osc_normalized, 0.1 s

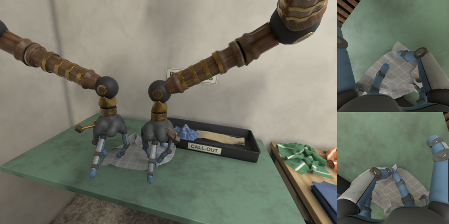R 503 -27 55, 0 0 -100, -12 99 0, 0, tips 0 -8 179, 115 0 177, -1 11 180, -115 0 177. L 476 165 53, 0 0 -100, -14 99 0, 37, tips 0 29 179, 146 0 158, 0 -28 179, -146 0 158. Base. Camera -42 -196 485, 90 22 -36, 26 -96 6

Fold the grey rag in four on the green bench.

[-0.002, 0.006, -0.016, 0.000, 0.000, 0.000, 1.00, 0.000, 0.000, 0.000, 0.000, 0.000, 0.000, 0.000, 0.000, 0.000, 0.000, 0.000, 0.000, -0.005, 0.006, -0.021, 0.000, 0.000, 0.000, 0.62, 0.000, 0.000, 0.000, 0.000, 0.000, 0.000, 0.000, 0.000, 0.000, 0.000, 0.000, 0.000, 0.000, 0.000, 0.000]
